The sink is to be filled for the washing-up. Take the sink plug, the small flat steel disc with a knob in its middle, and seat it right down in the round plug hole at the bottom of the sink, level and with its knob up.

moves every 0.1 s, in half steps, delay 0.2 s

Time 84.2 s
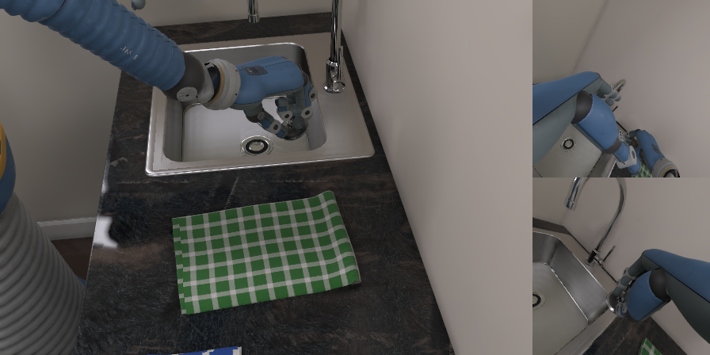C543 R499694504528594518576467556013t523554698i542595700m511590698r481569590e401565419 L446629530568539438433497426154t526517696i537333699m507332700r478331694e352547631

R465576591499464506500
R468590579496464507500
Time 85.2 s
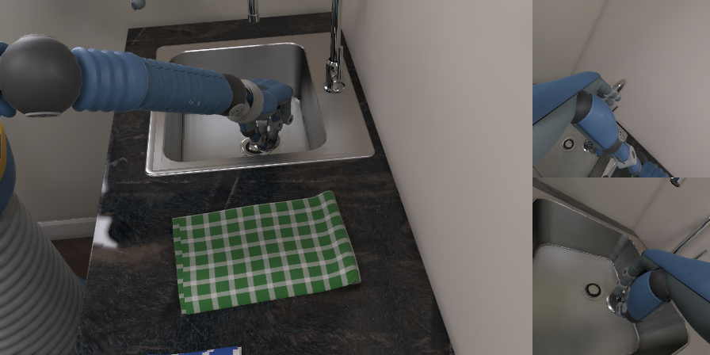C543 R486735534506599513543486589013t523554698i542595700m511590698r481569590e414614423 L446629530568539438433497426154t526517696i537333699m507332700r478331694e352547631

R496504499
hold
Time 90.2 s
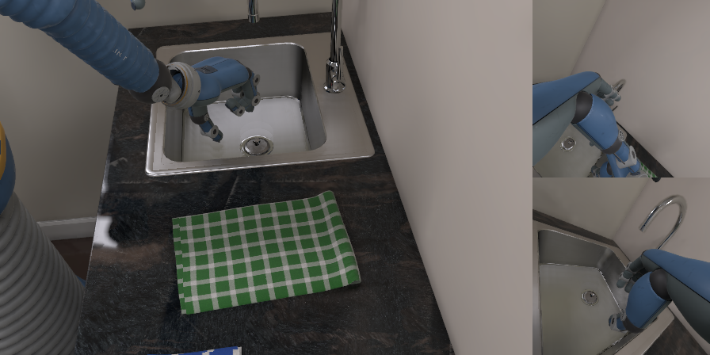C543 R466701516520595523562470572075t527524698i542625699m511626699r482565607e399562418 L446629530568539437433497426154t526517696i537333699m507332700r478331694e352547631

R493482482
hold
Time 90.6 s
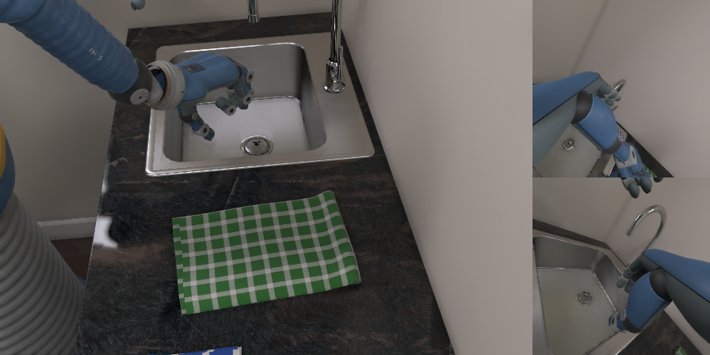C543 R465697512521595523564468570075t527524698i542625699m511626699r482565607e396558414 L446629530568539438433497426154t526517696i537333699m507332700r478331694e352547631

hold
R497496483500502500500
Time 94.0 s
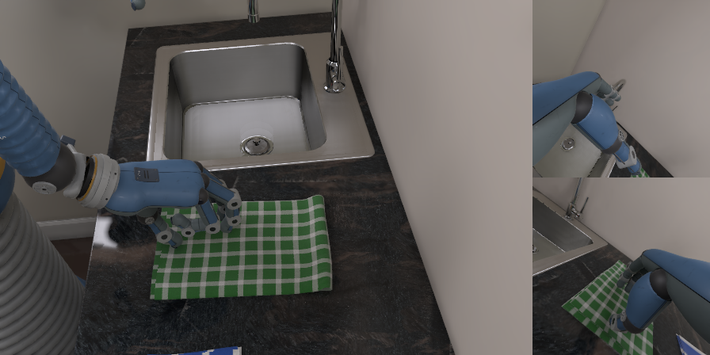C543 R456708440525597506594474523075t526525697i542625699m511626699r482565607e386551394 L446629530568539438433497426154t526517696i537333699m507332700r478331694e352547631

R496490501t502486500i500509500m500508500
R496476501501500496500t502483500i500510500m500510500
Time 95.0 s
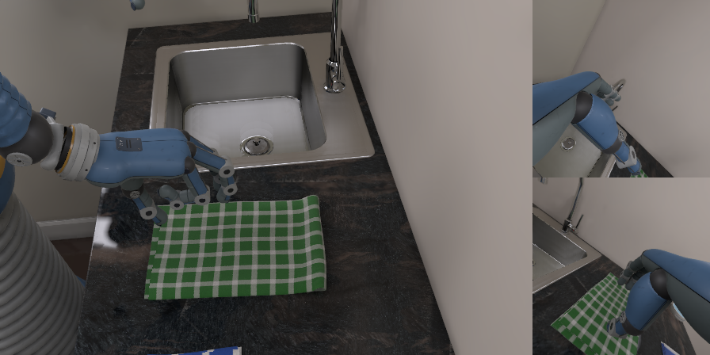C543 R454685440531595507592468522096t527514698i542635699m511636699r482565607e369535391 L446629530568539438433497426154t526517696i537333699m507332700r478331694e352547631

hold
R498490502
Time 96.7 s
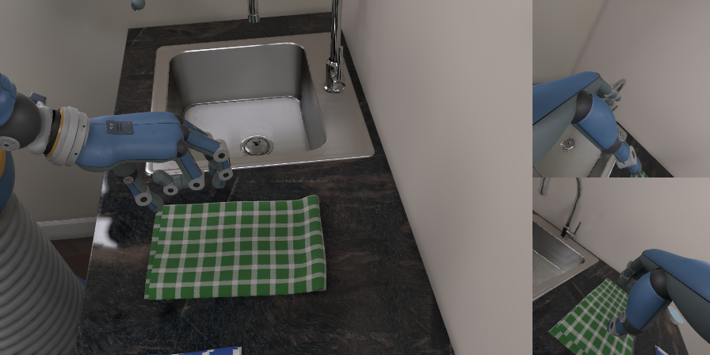C543 R454681440531595507592468522095t527514698i542635699m511636699r482565607e366532391 L446629530568539438433497426154t526517696i537333699m507332700r478331694e352547631

hold
hold
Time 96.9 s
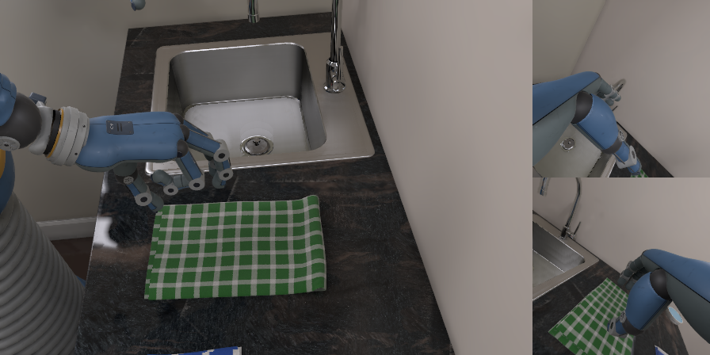C543 R454681440531595507592468522095t527514698i542635699m511636699r482565607e365532391 L446629530568539438433497426154t526517696i537333699m507332700r478331694e352547631

done
